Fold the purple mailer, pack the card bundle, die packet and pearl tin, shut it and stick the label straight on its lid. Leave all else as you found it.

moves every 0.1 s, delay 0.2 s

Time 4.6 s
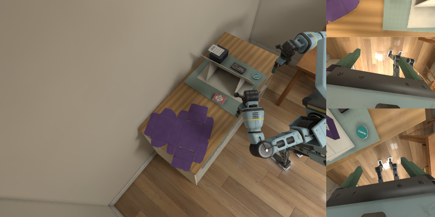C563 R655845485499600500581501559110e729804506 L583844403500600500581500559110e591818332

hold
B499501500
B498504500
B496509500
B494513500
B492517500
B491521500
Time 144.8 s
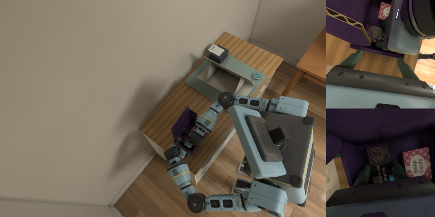C563 R486887368473594520558500581059e553817411 L478873352527588538581500442100e498827263

R500504501
hold
hold
R500481500
R502458500
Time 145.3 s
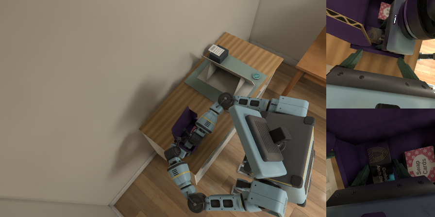C563 R486887368472594520558500581067e553817411 L478873352527588538581500442100e498827263

R504446502e501469512 L500509499
R509450503e503469512
R518453506e509473519
R527458510e515476526
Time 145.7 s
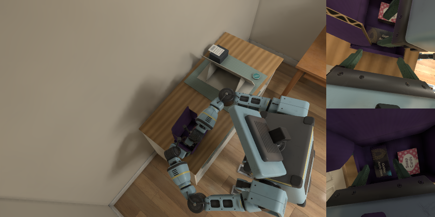C563 R488867369472594520558500581067e553806416 L478873352527588538581500442100e498827263

R532464515e518479528
R533465519500499500500e521480528
R532468524501498500500e525481529
R531471530502498500500
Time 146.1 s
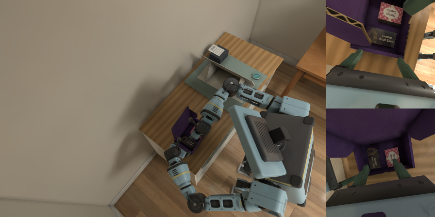C563 R501849375471594520557500582067e561796428 L478873352527588538581500442100e498827263

R530474534
R528475537501498499511
R527476538502498500500
R527477538502498500500e540490526
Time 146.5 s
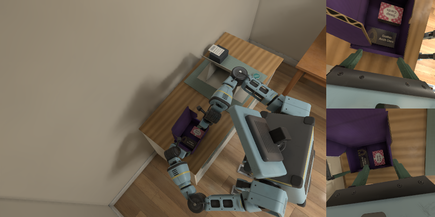C563 R514836390470593521555499584075e574790442 L478873352527588538581500442100e498827263

R527476539501498500500e544489524
R527476539501498500500
R527476538502498500500
R527477538502498500500
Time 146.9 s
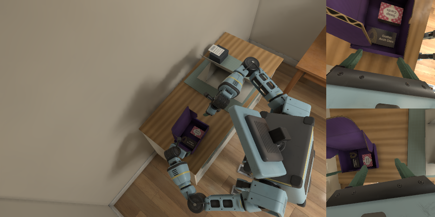C563 R527824410468592522552497586078e593786454 L478873352527588538581500442100e498827263

R527477538502498500500
R528477538501498500500
R529479537501498501500
R532481536502498501500e547501503
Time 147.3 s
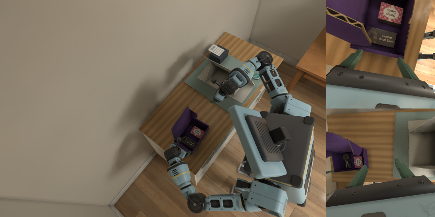C563 R538815425467591523549496587078e612786461 L478873352527588538581500442100e498827263

R535483534502498500500
R537485532502498500500
R540488531
R542489529500499500500
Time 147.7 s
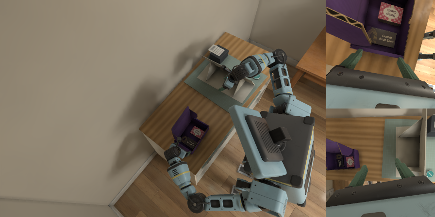C563 R553807441464590524546494589078e634788463 L478873352527588538581500442100e498827263

R544491527499498499500
R545494526499498498500
R544497524498498499500
R545501524498499499500
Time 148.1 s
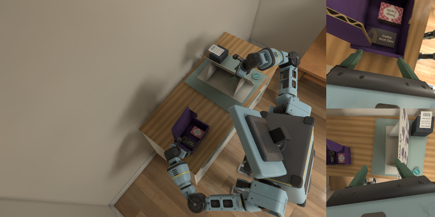C563 R575803456465591522543495590078e654795460 L478873352527588538581500442100e498827263

R545507525499499498500
R544513525499498498500e535521481
R539520525498498499500e532521479
R536526525498498499500e530518477
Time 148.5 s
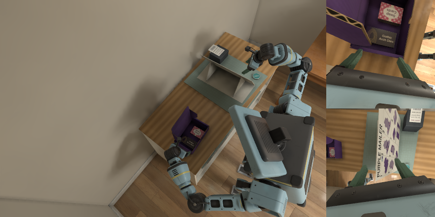C563 R594807468466592519540497591078e671803453 L478873352527588538581500442100e498827263

R531533523e526517477 Le502503500
R527540521499499498500e523516477 Le501499500
R523542520498498498500e520511479
R520545520498498499500e517510480
